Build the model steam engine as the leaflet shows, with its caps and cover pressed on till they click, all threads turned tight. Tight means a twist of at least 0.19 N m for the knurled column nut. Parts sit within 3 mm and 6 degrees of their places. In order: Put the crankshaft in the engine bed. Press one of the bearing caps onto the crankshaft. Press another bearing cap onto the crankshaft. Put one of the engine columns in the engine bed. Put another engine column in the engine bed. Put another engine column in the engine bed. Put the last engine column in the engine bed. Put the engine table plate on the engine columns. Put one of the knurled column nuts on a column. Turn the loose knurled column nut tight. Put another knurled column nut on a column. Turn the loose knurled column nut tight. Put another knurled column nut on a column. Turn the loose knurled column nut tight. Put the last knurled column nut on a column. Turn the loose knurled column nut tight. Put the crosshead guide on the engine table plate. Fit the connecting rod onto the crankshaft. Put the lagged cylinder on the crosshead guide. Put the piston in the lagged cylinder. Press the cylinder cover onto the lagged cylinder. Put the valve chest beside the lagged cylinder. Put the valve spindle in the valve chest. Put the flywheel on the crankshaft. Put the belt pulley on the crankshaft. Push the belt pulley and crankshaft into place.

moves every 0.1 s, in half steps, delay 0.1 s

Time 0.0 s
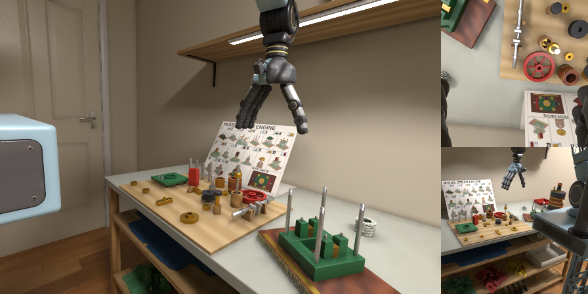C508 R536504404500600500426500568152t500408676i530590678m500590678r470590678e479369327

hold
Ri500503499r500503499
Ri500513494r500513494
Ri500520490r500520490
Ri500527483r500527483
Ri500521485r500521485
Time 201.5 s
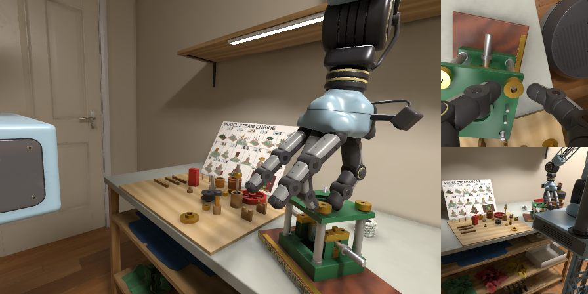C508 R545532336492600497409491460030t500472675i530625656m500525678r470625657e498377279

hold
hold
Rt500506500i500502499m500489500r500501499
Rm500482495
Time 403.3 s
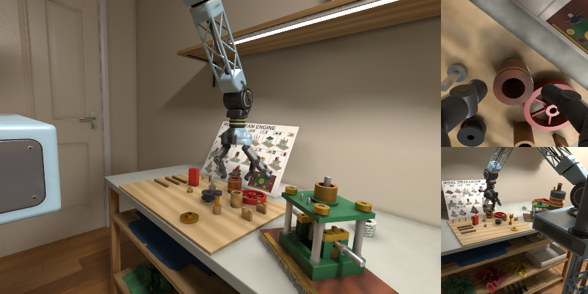C508 R517554446503600499598497478066t500455676i530623658m500543678r470622660e467400385

R500514500
hold
R499500498
hold
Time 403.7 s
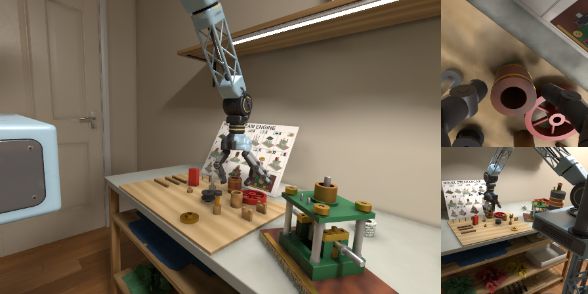C508 R517558446503600499598497478066t500455676i530623658m500543678r470622660e468402386

Rt500502500m500498500r500503497
R500502500t500505500m500495500
Rm500495500
R500502500t500505500m500495500
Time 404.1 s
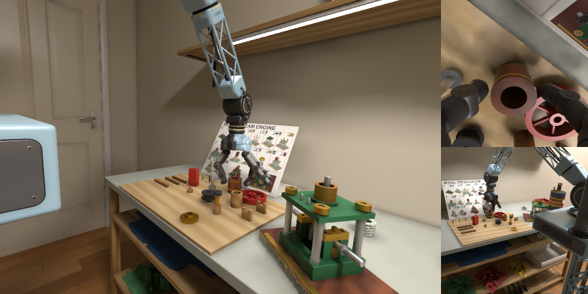C508 R517559446503600499598497478061t500457676i530623658m500541678r470621660e468402386

Rt500505500m500495500
Rt500505500m500495500
R500500500t500505500m500495500
Rt500505500m500495500
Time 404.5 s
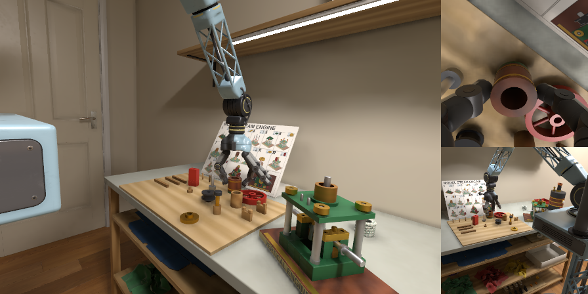C508 R517559446503600499598497478050t500462676i530623658m500535678r470621660e468402386

Rt500501500m500495500
R500500500t500505499i500501499m500492498r500503497
Rt500516495i500498502m500476492r500500499
R500496500t500527491i500494505m500462484r500497502
R500490500t500529489i500492507m500458481r500494504
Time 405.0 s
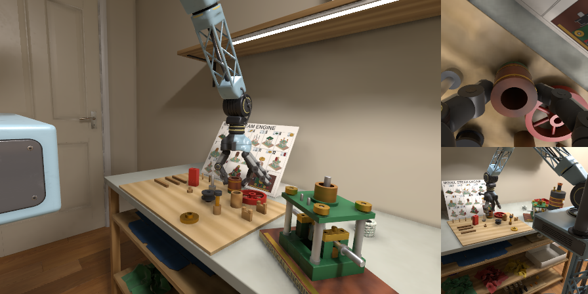C508 R517559446503600499598497478043t500465676i530621660m500531678r470618663e468402386

R500482500t500529489i500491507m500458481r500495504
R500476500t500529490i500493505r500497502
R500474500i500495504m500457481
R500474500i500496503r500499501
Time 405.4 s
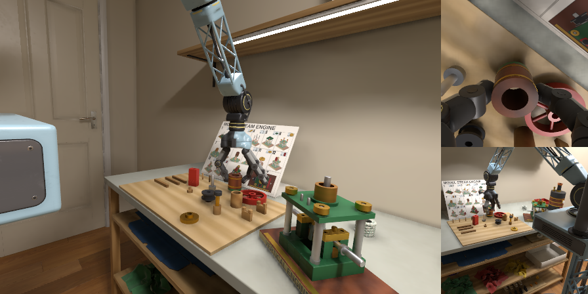C508 R517555446503600499598497478042t500466675i530611668m500531678r470609669e467400385

R500482500r500497502
hold
hold
hold
R506486481
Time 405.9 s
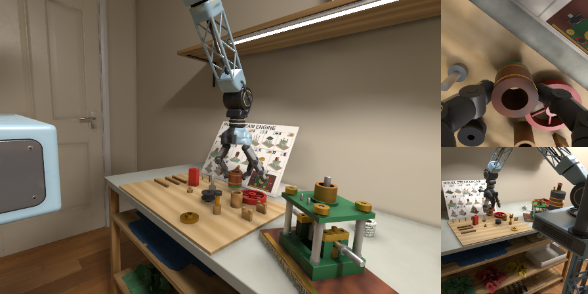C508 R517553446503600499598497478042t500466675i530608670m500531678r470607671e466399384

R515474459500498500500
R527460433
R534452416
R536442404
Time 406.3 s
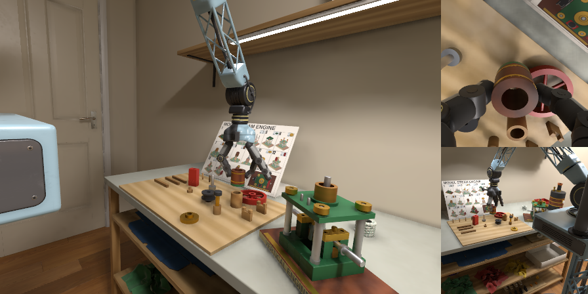C508 R520548438503600499598497479042t500466675i530608670m500531678r470606671e467393379

R538438397
R537438396
R537438396500502500500
R537438396500504500500
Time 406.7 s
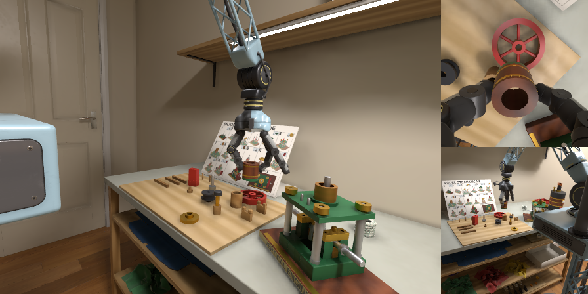C508 R528536417503600500598497479042t500466675i530608670m500531678r470606671e469381363

R536438394498506501500
R536440394498506501500
R537444396498506501500
R540446392498508501500
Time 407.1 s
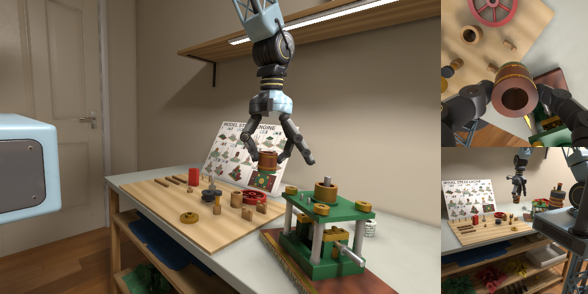C508 R535524395503600500597497476042t500466675i530608670m500531678r470606671e468371347

R542450392498508501500
R541456390498508501500
R541462390498506501500
R542472396499504498500
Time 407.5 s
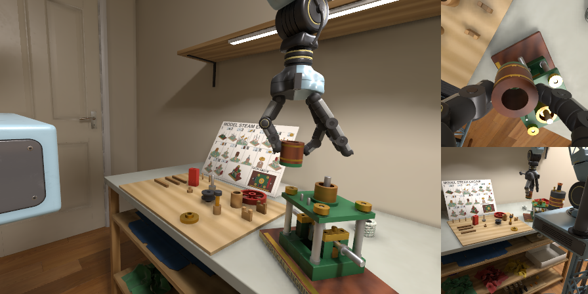C508 R544513371503600500595497470042t500466675i530608670m500531678r470606671e466365334

R537484408
R525502434498496501500
R516518460498494501500
R507530483
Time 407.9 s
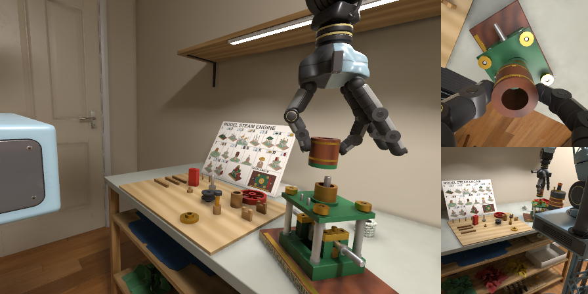C508 R552510352503600500595497470042t500466675i530608670m500531678r470606671e467363326

R501534496499498498500
R500522500
hold
hold
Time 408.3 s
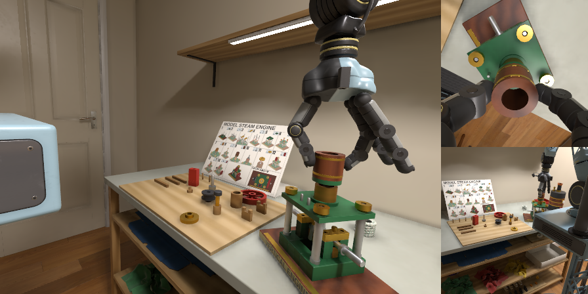C508 R552517350504600499596496472042t500466675i530608670m500531678r470606671e471365327

hold
R498504501
R498510501
R500510500
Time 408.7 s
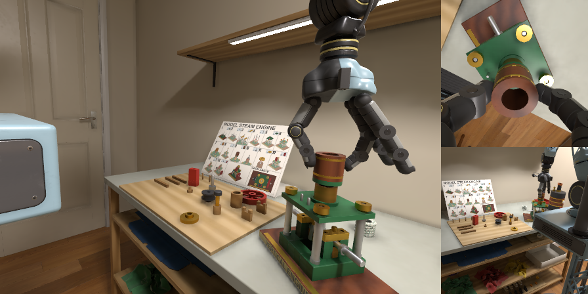C508 R552517350504600499596496472042t500466675i530608670m500531678r470606671e472365327

R500506500
R500506500
R500508500
R500506500
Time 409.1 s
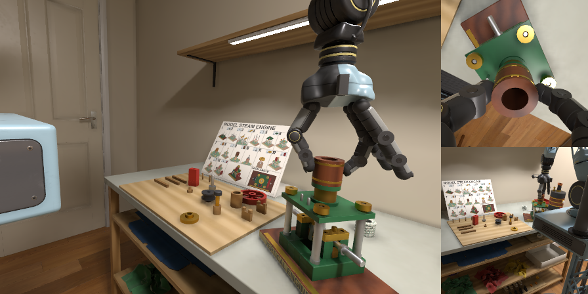C508 R552519350504600499596496472042t500466675i530608670m500531678r470606671e473366328

R500506500
hold
hold
R499506498t500514496m500477493
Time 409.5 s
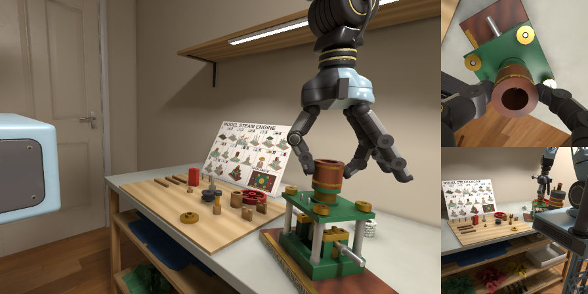C508 R552520350504600499596496472042t500466675i530608670m500531678r470606671e474366328

Rt500501500m500499500
Rt500499500m500500501
Rm500499500
Rt500499500m500499500
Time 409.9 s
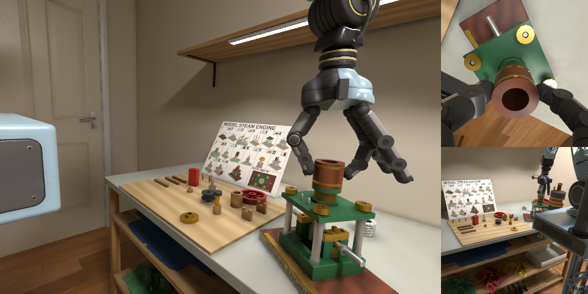C508 R552521350504600499596496472046t500465675i530608670m500534679r470606671e474366328

Rt500499500m500500499
Rt500495500i500501499m500504499r500501499
Rt500490500i500508494m500509499r500509493
Rt500490500i500507495m500510500r500511492
Rt500494500i500514489m500506500r500513490
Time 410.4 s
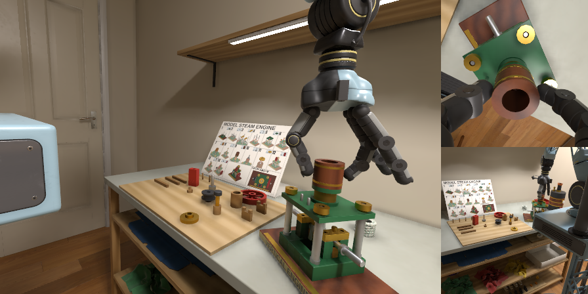C508 R552521349504600499596496472054t500460675i530608670m500538678r470608670e474367329

Rr500510492
Ri500509493r500507494
Ri500509492r500505496
Ri500505496
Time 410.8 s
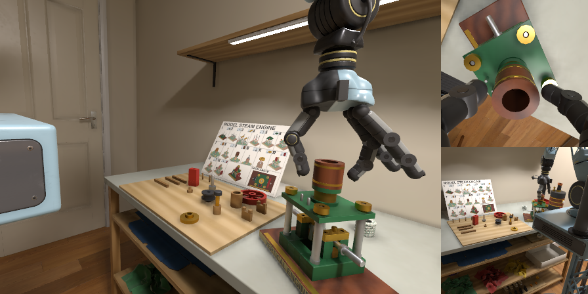C508 R552521349504600499596496472066t500455675i530618663m500544678r470622659e474367329

Ri500503497
hold
hold
R500476500t500503500i500501499m500497500
R498452501t500507500m500493500
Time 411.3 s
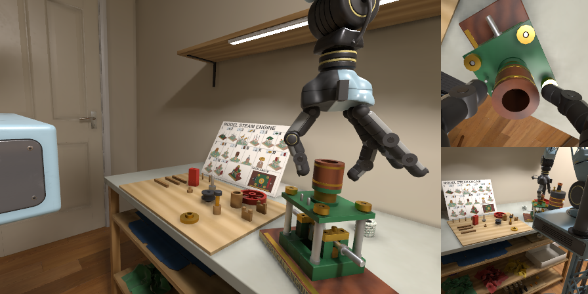C508 R552521349504600499596496472066t500455675i530624657m500544678r470625657e474367329

R498444501500498500500t500510500m500490500
R496452508500494500500t500511500m500489500
R487464530500486500500t500511500m500489500
R471472555500478500500t500511500m500489500
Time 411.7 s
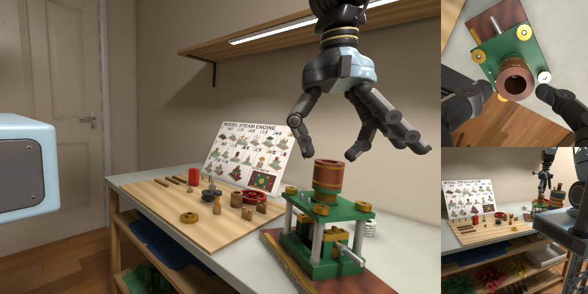C508 R552511350504600500596496473048t500463675i530625657m500534678r470625657e468363325

R455486584499474498500t500504500i500499501m500494499r500499501
R446500604499472498500t500516495i500494505m500476491r500497503
R438512613498472501500t500501500i500501500m500499500r500500499
R437518616500472500500t500500501i500501499m500501501r500501499
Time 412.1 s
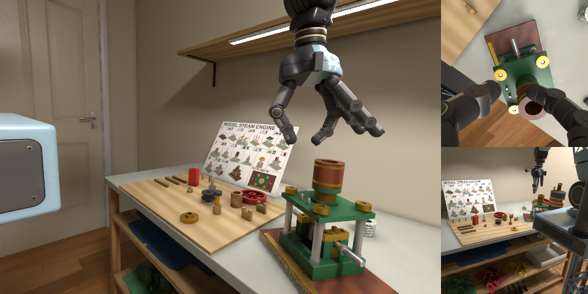C508 R544508366505600500599495491024t500474675i530623658m500520676r470624658e462361328

R436522614500472500500t500510497i500498502m500487496r500498502
R436524614500472500500t500498501i500502499m500504502r500501499
R436528614502472499500t500502500i500501500m500498500r500499501
R436530614502472499500t500494502i500502498m500512504r500502498
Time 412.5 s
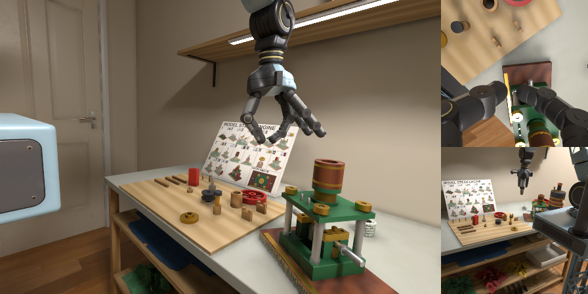C508 R530512391505600500599495512009t500480673i530622659m500512674r470623658e461364337

R435530610503472501500m500507502e507524549
R437534609503470501500i500501499
R439536609502468499500t500499501i500504496
R435538610502468499500
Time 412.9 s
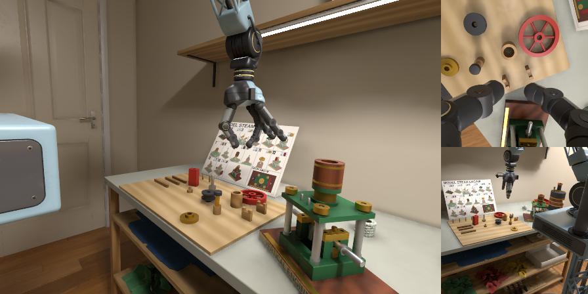C508 R516519415505600501594495533024t500475675i530621660m500523678r470622659e461369349

R434542608502466499500
R439546602502464499500
R446550592502462499500i500503497
R453552578502464499500
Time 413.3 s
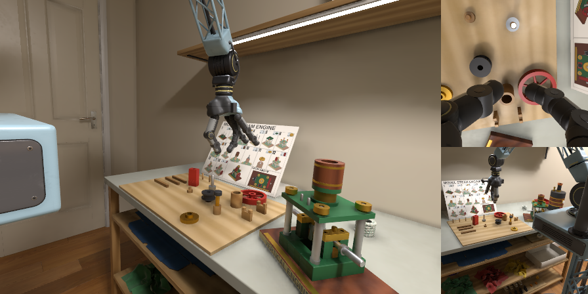C508 R503528438505600503583495556025t500475676i530622659m500523678r470623659e461378363

R469548551502472499500i500503497
R486542526502482499500
R496542508503490501500
R500542500i500503497
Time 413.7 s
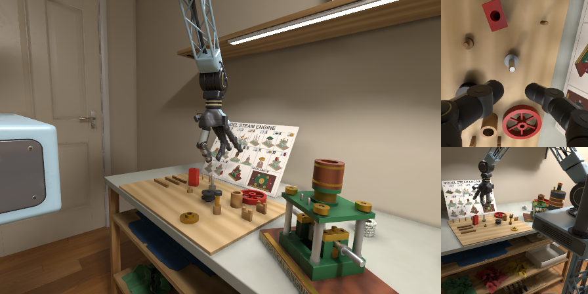C508 R495538451505600504569494572025t500475676i530621660m500523678r470623659e462386373

R502528499
hold
Ri500503497
hold
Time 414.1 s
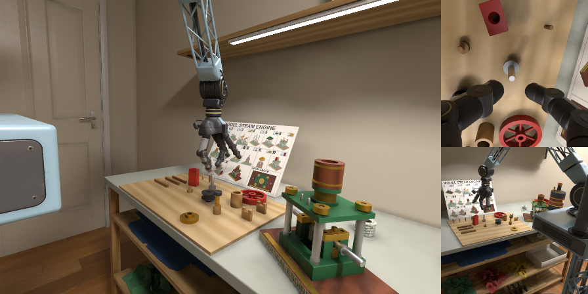C508 R495544451504600504568494574025t500475676i530620661m500523678r470623659e464389375

R499502498i500503497
R499514498i500503497
R500528500i500503497
R502540499i500503497
